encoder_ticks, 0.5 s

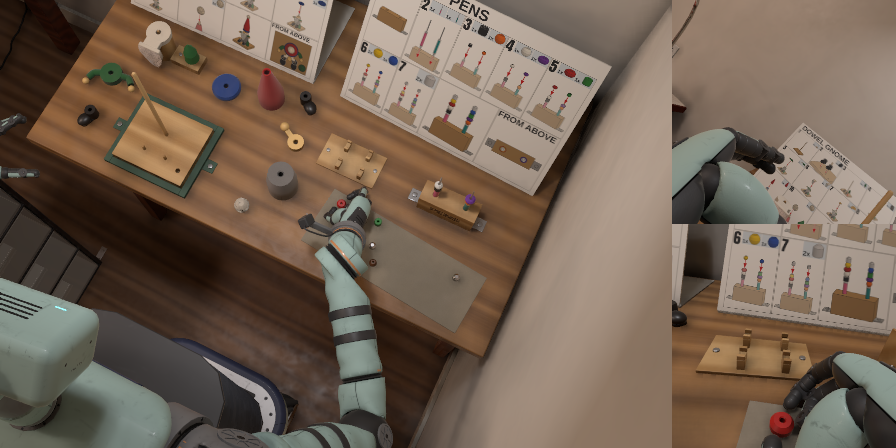R joints 26 31 -30 95 30 -57 94, 553 -150 2, 22 54 -81, 92 -39 0, 15, tips 14 20 90, 14 59 91, 5 36 62. L joints -35 32 13 137 53 -3 72, 350 329 210, 72 -69 -1, -69 -72 -9, 81, tips 13 10 103, 18 -89 104, 3 -89 105. Torso joints 247. Base. Camera 141 -353 1368, 26 13 -96, 44 -90 -1
2341,2404,1702,3130,2392,1396,3117,15,14,20,90,14,59,91,5,36,62,1654,2415,2198,3606,2650,2009,2863,81,13,10,103,18,-89,104,3,-89,105,247,0,0,2048

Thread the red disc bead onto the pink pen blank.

2342,2404,1702,3129,2391,1397,3117,6,15,25,90,15,50,91,5,36,62,1654,2415,2198,3605,2650,2009,2863,81,13,10,103,18,-89,104,3,-89,105,247,0,0,2048
